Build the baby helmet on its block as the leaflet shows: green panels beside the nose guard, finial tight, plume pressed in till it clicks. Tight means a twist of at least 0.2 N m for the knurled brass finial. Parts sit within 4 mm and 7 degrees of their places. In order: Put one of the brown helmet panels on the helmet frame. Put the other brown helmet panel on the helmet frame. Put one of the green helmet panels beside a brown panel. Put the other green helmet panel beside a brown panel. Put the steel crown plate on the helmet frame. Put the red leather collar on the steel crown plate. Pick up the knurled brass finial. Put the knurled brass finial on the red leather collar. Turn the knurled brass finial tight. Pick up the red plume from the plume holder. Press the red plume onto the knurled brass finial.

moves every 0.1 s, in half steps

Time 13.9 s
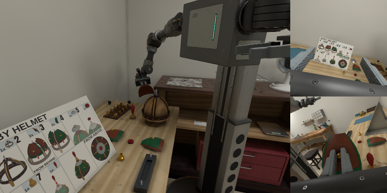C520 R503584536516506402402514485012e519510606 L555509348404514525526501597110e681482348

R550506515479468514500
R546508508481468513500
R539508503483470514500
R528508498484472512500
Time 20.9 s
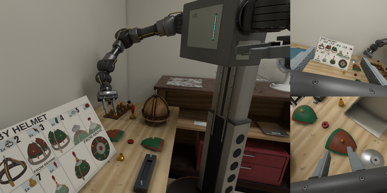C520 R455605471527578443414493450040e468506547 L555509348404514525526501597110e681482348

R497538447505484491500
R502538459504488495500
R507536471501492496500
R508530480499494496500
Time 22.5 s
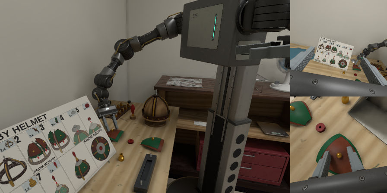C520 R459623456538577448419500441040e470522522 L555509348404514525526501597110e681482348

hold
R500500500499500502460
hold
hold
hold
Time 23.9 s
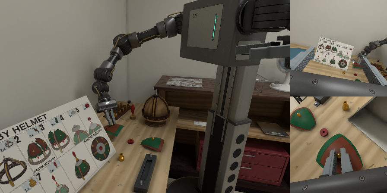C520 R459615456537577448419499442012e467514528 L555509348404514525526501597110e681482348

hold
R500496500
hold
hold
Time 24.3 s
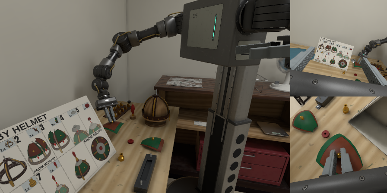C520 R459611456537577448419500442012e466512528 L555509348404514525526501597110e681482348

R508482509
R517460520502500501500
R524440532504500499500
R529430542507500496500
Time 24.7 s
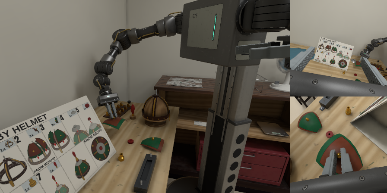C520 R462604460537578449419500442012e465506535 L555509348404514525526501597110e681482348

R535422550512502495500
R539414556516504495500
R542412561523506494500
R541414563526508496500e505416545
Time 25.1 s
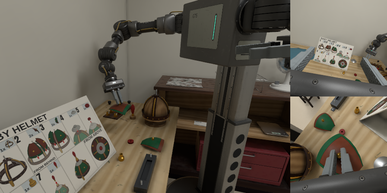C520 R469588471538582456417509445012e465492548 L555509348404514525526501597110e681482348

R543416565530512497500
R541424565532514497500
R536434561534518500500
R531444556535520502500
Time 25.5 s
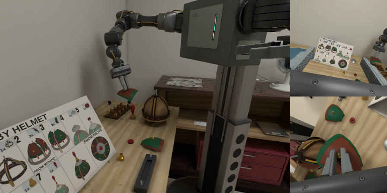C520 R478572484534589471412520457012e468477556 L555509348404514525526501597110e681482348

R525454547534522504500
R521462542534524506500
R520470537531526507500
R517476534531526509500
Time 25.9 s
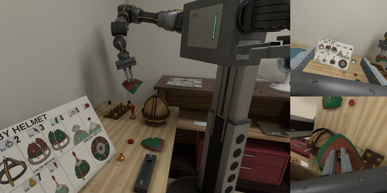C520 R482564493527595487405523478012e469468556 L555509348404514525526501597110e681482348

R515480532530526511500
R515484527528526513500e496464465
R511486524526526512500
R510490522526526512500
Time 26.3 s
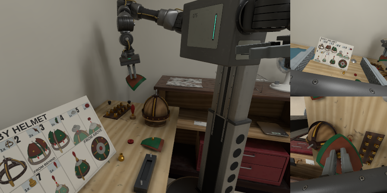C520 R485560499517599501401517500012e469461551 L555509348404514525526501597110e681482348

R511494520526528512500
R507496517525530514500
R506498514525530514500
R506500514523528513500
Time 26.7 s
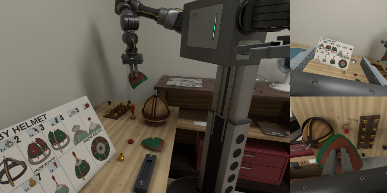C520 R487559502511598514402508520012e467458540 L555509348404514525526501597110e681482348

R507504512523528515500
R507506511521530515500
R506508508521530513500
R505508506521532513500
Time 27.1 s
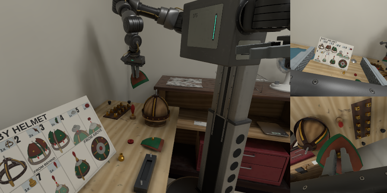C520 R488560505505596529410492542012e465458529 L555509348404514525526501597110e681482348

R503510505521532513500
R505512504521532513500e498510439
R506514502521532513500e500514439
R504516499519532512500e500520446
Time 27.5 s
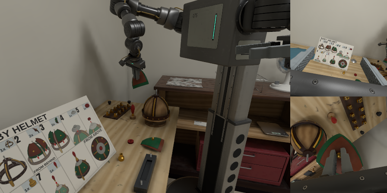C520 R489563505505590542423476559012e465460516 L555509348404514525526501597110e681482348

R503518497520532510500
R503520497520532510500
R503522497520532510500e507516442
R502524494518532510500e509512444
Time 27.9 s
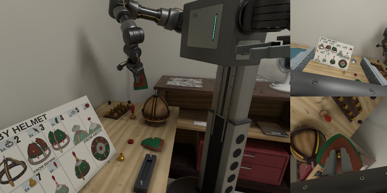C520 R490567505509584553441462571012e465465506 L555509348404514525526501597110e681482348

R501524490518532510500
R503526489518532510500
R502528488518532510500
R500528487517530507500
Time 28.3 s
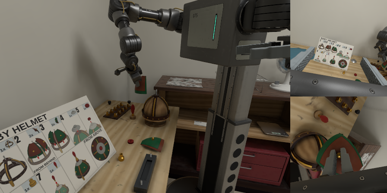C520 R490572502517578561461449576012e466472498 L555509348404514525526501597110e681482348

R500528487515526505500
R500526485513522504500
R499530483511518505500
R500532481507514504500
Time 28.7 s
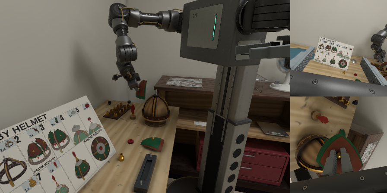C520 R490578499525572565476440576012e467480492 L555509348404514525526501597110e681482348

R497532482503508503500
R495530484
R497520489
hold
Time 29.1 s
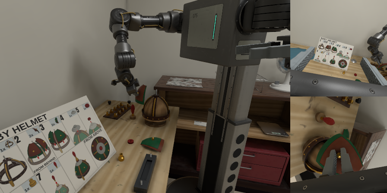C520 R489584496526571565479438576012e468486488 L555509348404514525526501597110e681482348

hold
hold
hold
R515512492
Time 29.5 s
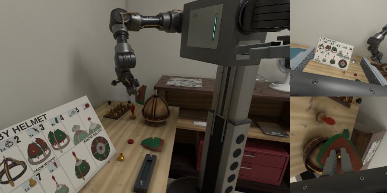C520 R490584496526572565480438576012e468486488 L555509348404514525526501597110e681482348

R531524482501502498500
R542534479
R544538480
R538540484498500499500
